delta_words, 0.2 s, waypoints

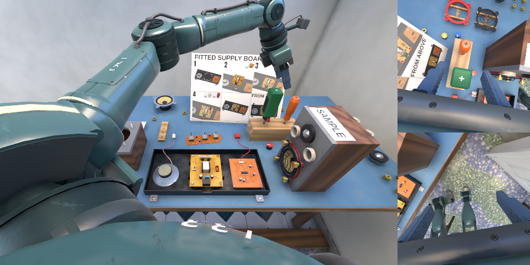R 389 216 103, 0 100 0, 77 0 -64, 110. L 280 259 513, 50 87 -1, -1 0 -100, 64. Base. Head 40 45. Camera 524, 0 70 71, 100 0 0

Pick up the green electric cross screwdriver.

R right 0 L down 2 tipaway 0 B500500500
